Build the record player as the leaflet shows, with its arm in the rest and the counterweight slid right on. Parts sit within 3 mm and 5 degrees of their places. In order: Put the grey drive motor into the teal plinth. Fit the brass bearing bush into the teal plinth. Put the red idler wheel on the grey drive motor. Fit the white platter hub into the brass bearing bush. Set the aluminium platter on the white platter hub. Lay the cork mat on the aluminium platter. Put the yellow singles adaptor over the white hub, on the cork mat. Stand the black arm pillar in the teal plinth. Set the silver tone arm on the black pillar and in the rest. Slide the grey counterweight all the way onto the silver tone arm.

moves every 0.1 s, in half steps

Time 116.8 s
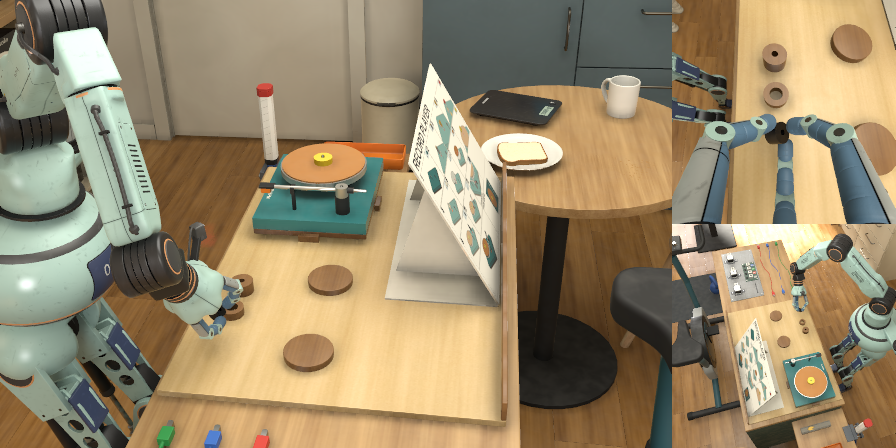C531 R442696512519577560578525443018t500482646i510506644m482512646e402582523

R516496537487490535500
R516494539485490533500
R515494539482490532500
R513494542478492532500
R513496542477492530500
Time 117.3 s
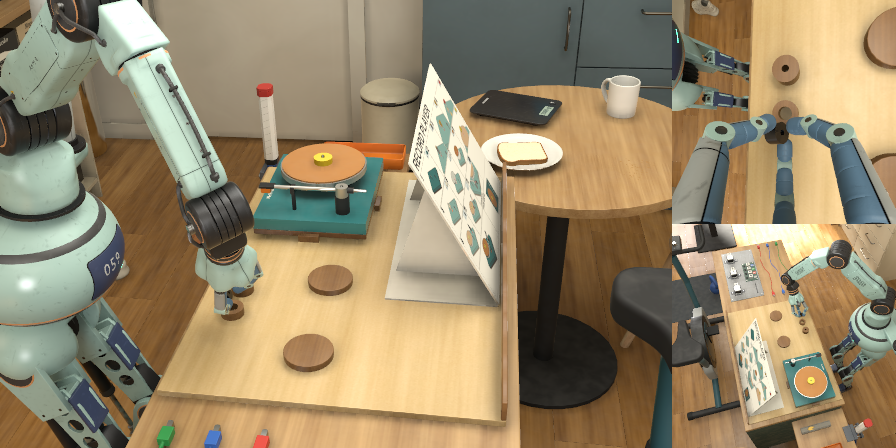C531 R446695522488587547572540444018t500482646i510506644m482512646e411578536

R515496541474492527500
R515496541472492523500
R513496542470494522500
R514496544466494519500
R514498544467492514500
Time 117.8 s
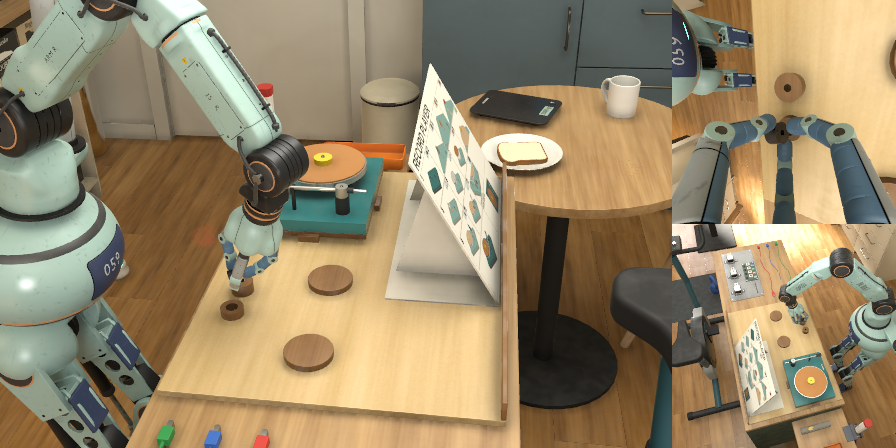C531 R449694533466592521567539437018t500482646i510506644m482512646e417575551

R512500545466492512500
R512504545465492509500
R514510544463492505500
R510524533474494503500
R505532519485496501500
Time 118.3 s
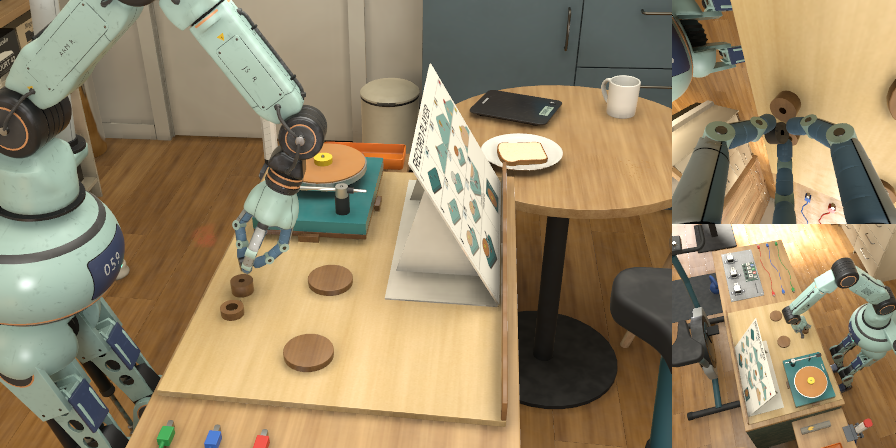C531 R452697544458590489569524432018t500482646i510506644m482512646e423576565

R501522508494498500500
R499508503497500499500
hold
hold
R501508502501500502500
